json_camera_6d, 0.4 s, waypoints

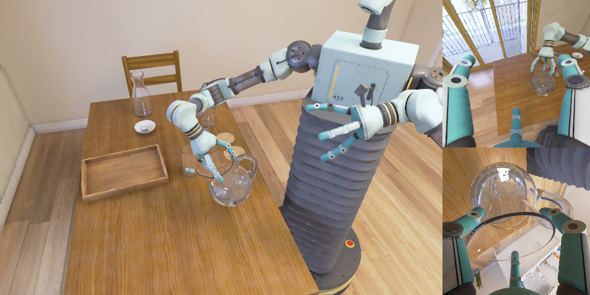R 1 69 1099, 56 75 36, 69 -17 -71, 110, tips 0 -66 147, 49 22 148, -61 32 148. L 258 -36 810, -94 28 21, -16 -88 45, 142, tips 0 82 147, 71 -41 147, -71 -41 147. Camera 1012, 0 -77 -64
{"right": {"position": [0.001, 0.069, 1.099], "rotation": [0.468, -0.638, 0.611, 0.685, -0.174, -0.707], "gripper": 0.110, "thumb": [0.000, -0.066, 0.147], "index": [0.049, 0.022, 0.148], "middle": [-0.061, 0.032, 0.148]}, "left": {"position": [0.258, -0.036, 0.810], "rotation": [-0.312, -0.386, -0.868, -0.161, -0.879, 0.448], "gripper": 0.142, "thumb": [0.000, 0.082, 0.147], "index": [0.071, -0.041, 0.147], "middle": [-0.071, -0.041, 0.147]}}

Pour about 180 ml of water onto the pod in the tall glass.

{"right": {"position": [-0.027, 0.032, 1.145], "rotation": [0.672, -0.624, 0.399, 0.408, -0.138, -0.903], "gripper": 0.095, "thumb": [0.000, -0.040, 0.147], "index": [0.015, 0.009, 0.139], "middle": [-0.028, 0.016, 0.149]}, "left": {"position": [0.260, -0.036, 0.810], "rotation": [-0.310, -0.387, -0.869, -0.160, -0.879, 0.449], "gripper": 0.142, "thumb": [0.000, 0.082, 0.147], "index": [0.071, -0.041, 0.147], "middle": [-0.071, -0.041, 0.147]}}
